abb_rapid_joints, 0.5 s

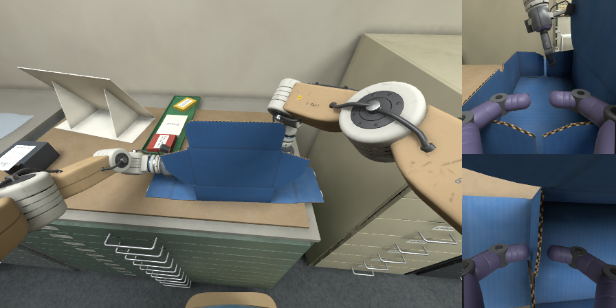R joints 94 -8 -137 36 -64 56 53, 454 -125 53, -25 15 -96, 5 99 14, 17, tips 0 -18 130, 0 16 130. L joints 59 23 -80 42 -30 65 124, 486 76 96, 3 -100 -7, -100 -3 0, 18, tips 0 19 128, 0 -16 127. Torso joints 601. Base. Head 0 46. Camera 97 1 552, 69 0 -72, 0 -100 0
T_ROB_R: MoveAbsJ [93.9,-8.1,-136.8,36.2,-63.6,55.7,53.2], vmax, fine, tool0;
T_ROB_R: g_MoveTo 17.3;
T_ROB_R: Set_thumb [0.0,-17.6,129.8];
T_ROB_R: Set_index [0.0,16.3,130.2];
T_ROB_L: MoveAbsJ [58.8,23.3,-79.5,42.0,-30.1,65.2,124.0], vmax, fine, tool0;
T_ROB_L: g_MoveTo 17.9;
T_ROB_L: Set_thumb [0.0,18.6,127.6];
T_ROB_L: Set_index [0.0,-15.9,126.6];
Set_torso [601.3];
Set_base [0.0,0.0,0.0];
Set_head [0.0,45.8];

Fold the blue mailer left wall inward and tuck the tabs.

T_ROB_R: MoveAbsJ [98.1,-2.5,-124.5,45.0,-69.6,43.5,52.8], vmax, fine, tool0;
T_ROB_R: g_MoveTo 24.4;
T_ROB_R: Set_thumb [0.0,-21.6,130.2];
T_ROB_R: Set_index [0.0,21.0,130.4];
T_ROB_L: MoveAbsJ [57.9,22.4,-80.0,39.9,-29.1,66.8,123.7], vmax, fine, tool0;
T_ROB_L: g_MoveTo 30.5;
T_ROB_L: Set_thumb [0.0,24.0,129.3];
T_ROB_L: Set_index [0.0,-22.6,130.0];
Set_head [-0.2,45.7];
